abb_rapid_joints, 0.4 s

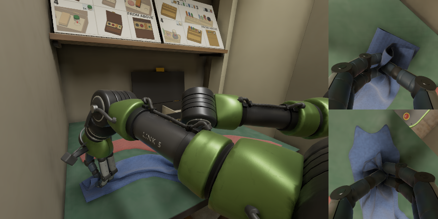R joints -59 11 82 -41 -101 -81, 369 112 32, 2 -2 -100, -71 71 -2, 0, tips 0 -5 141, 12 7 144, -12 6 144. L joints 18 -9 104 -9 -55 -166, 456 362 32, 2 1 -100, 87 50 3, 0, tips 0 5 141, 12 -7 144, -12 -6 144. Torso joints 694. Base. Camera 76 388 355, 82 -48 -31, -49 -87 4
T_ROB_R: MoveAbsJ [-58.8,10.7,82.1,-40.9,-101.1,-81.5], vmax, fine, tool0;
T_ROB_R: g_MoveTo 0.0;
T_ROB_R: Set_thumb [0.0,-4.9,141.2];
T_ROB_R: Set_index [11.5,7.1,144.4];
T_ROB_R: Set_middle [-11.5,6.3,144.3];
T_ROB_L: MoveAbsJ [18.4,-8.8,104.2,-9.2,-54.7,-165.9], vmax, fine, tool0;
T_ROB_L: g_MoveTo 0.0;
T_ROB_L: Set_thumb [0.0,4.6,141.0];
T_ROB_L: Set_index [11.5,-7.0,144.3];
T_ROB_L: Set_middle [-11.5,-6.3,144.0];
Set_torso [694.2];
Set_base [0.0,0.0,0.0];

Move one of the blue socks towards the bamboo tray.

T_ROB_R: MoveAbsJ [-61.3,10.3,81.0,-40.4,-101.7,-78.6], vmax, fine, tool0;
T_ROB_R: Set_thumb [0.0,-6.4,139.7];
T_ROB_R: Set_index [11.5,8.6,142.9];
T_ROB_R: Set_middle [-11.5,8.8,142.8];
T_ROB_L: MoveAbsJ [20.6,-11.1,104.6,-7.7,-52.5,-168.3], vmax, fine, tool0;
T_ROB_L: Set_thumb [0.0,7.1,140.0];
T_ROB_L: Set_index [11.5,-8.5,143.3];
T_ROB_L: Set_middle [-11.5,-8.8,143.0];
Set_base [0.1,0.1,0.0];
